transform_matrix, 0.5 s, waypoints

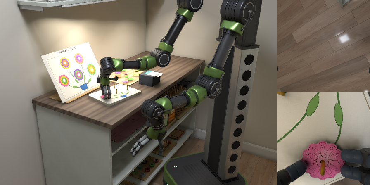R 620 -221 826, -1 -3 -100, -5 100 -3, 42, tips 0 -30 129, 12 29 131, -12 29 131. L 566 327 765, 32 -11 -94, -95 -7 -31, 126, tips 0 75 145, 12 -74 147, -12 -74 147. Base. Camera 1011 1373 1538, -33 -86 -39, -94 35 1
right matrix: -0.999 -0.046 -0.009 0.620 -0.045 0.999 -0.026 -0.221 0.010 -0.026 -1.000 0.826; gripper: 0.042; thumb: 0.000 -0.030 0.129; index: 0.012 0.029 0.131; middle: -0.012 0.029 0.131
left matrix: 0.035 -0.947 0.320 0.566 -0.991 -0.074 -0.111 0.327 0.129 -0.314 -0.941 0.765; gripper: 0.126; thumb: 0.000 0.075 0.145; index: 0.012 -0.074 0.147; middle: -0.012 -0.074 0.147
base: 0.000 0.000 0.000

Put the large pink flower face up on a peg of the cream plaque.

right matrix: -0.999 -0.032 0.004 0.615 -0.032 0.999 -0.022 -0.226 -0.003 -0.022 -1.000 0.857; gripper: 0.048; thumb: 0.000 -0.033 0.129; index: 0.012 0.032 0.131; middle: -0.012 0.032 0.131
left matrix: 0.035 -0.947 0.320 0.566 -0.991 -0.073 -0.110 0.327 0.128 -0.314 -0.941 0.765
